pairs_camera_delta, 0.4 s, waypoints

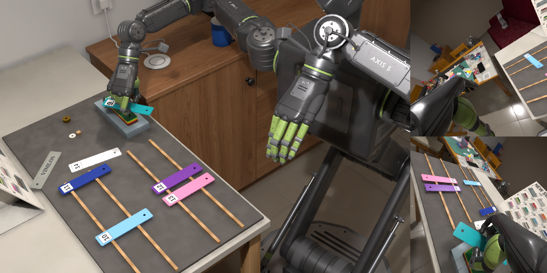R -213 -80 1652, 6 75 66, -32 64 -70, 19, tips 17 23 107, 17 69 108, 6 45 63, -10 42 56, -22 42 51. L 170 3 1136, 6 75 65, 67 -51 53, 96, tips 15 12 123, 21 -106 124, 4 -106 125, -13 -107 122, -28 -104 102. Base. Camera 1945, -6 -75 -65

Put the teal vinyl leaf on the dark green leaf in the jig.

R: position x=-29 y=-29 z=+36 rotation rx=+1.7 ry=+18.5 rz=+16.7 grip=-16 thumb thumb_x=+0 thumb_y=+5 thumb_z=-2 index index_x=+1 index_y=-7 index_z=-2 middle middle_x=+0 middle_y=-1 middle_z=+0 ring ring_x=+0 ring_y=+0 ring_z=+0 little little_x=+1 little_y=-1 little_z=+1 | L: position x=+0 y=+0 z=+0 | base forward=+0 left=+0 turn_left=+0.0
